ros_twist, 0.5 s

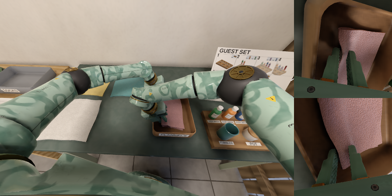R 405 3 858, 9 -49 -87, 17 -85 50, 20. L 579 36 858, 10 -50 -86, 17 -84 51, 14. Base. Head 14 52. Camera 144 19 1355, 60 15 -78, 25 -97 0

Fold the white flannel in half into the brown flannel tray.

right_twist: {linear: {x: -0.002, y: 0.008, z: 0.012}, angular: {x: 0.00, y: 0.00, z: 0.00}}
right_gripper: {position: 0.021}
left_twist: {linear: {x: -0.001, y: 0.008, z: 0.013}, angular: {x: 0.01, y: 0.01, z: 0.00}}
left_gripper: {position: 0.021}
cmd_vel: {linear: {x: 0.000, y: 0.000}, angular: {z: 0.000}}
head: {pan: 0.00, tilt: 0.00}
